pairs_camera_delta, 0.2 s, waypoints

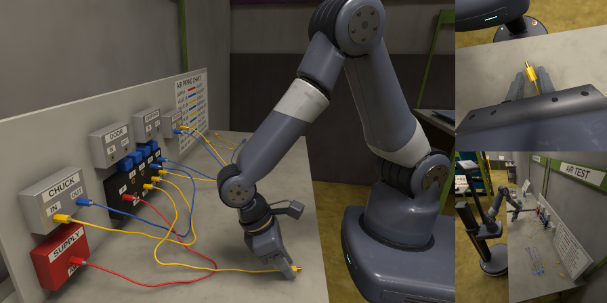R 129 247 580, 51 81 28, -6 35 -93, 30. Base. Camera 458, 0 -93 -37

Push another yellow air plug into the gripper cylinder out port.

position x=+0 y=+0 z=+0 rotation rx=+0.3 ry=+0.8 rz=+0.3 grip=-30 | base forward=+1 left=+0 turn_left=+0.0
